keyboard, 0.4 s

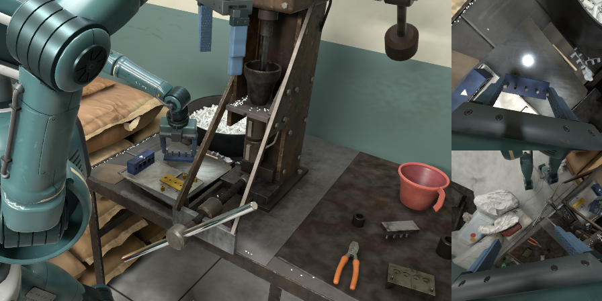R 1 204 663, 0 100 0, -41 0 91, 110. L -110 697 1214, 1 97 26, 100 0 -4, 86. Base. Camera 800, 3 49 87, 100 -6 0

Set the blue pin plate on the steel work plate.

L> d13 f2 w12 q25 x12
